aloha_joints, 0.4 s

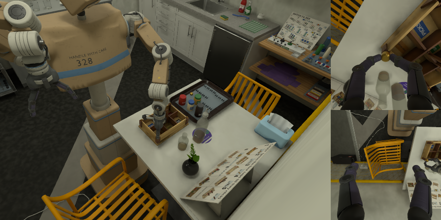R joints 157 29 -131 108 -73 52 65, 337 -280 1406, 0 0 -100, 0 100 0, 126, tips 0 -74 146, 0 74 147. L joints 83 -2 -113 51 -67 9 103, 458 119 1041, 0 0 -100, -73 68 0, 16, tips 0 16 145, 0 -16 146. Torso joints 749. Base. Camera 976 -337 1947, -50 48 -72, 64 77 6
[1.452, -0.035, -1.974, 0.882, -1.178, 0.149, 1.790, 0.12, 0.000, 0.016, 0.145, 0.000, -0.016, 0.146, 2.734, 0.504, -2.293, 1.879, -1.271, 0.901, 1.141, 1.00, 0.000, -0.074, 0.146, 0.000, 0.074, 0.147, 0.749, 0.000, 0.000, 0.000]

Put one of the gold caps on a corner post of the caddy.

[1.422, -0.056, -1.993, 0.830, -1.156, 0.155, 1.770, 0.01, 0.000, -0.009, 0.131, 0.000, 0.021, 0.123, 2.734, 0.504, -2.293, 1.879, -1.271, 0.901, 1.141, 1.00, 0.000, -0.074, 0.146, 0.000, 0.074, 0.147, 0.749, 0.000, 0.000, 0.000]
